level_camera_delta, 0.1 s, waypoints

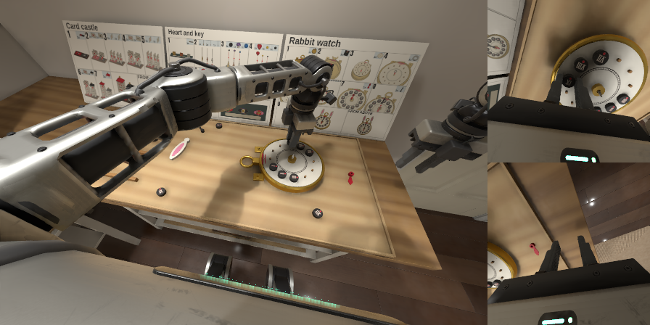R 444 349 252, 0 100 0, 93 0 -37, 35. L 156 381 377, 0 100 0, 8 0 -100, 24. Base. Head 10 53. Camera 439, 0 80 60, 100 0 0

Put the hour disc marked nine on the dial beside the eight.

R500501499 L500504500500500500476 B500500500 E499499
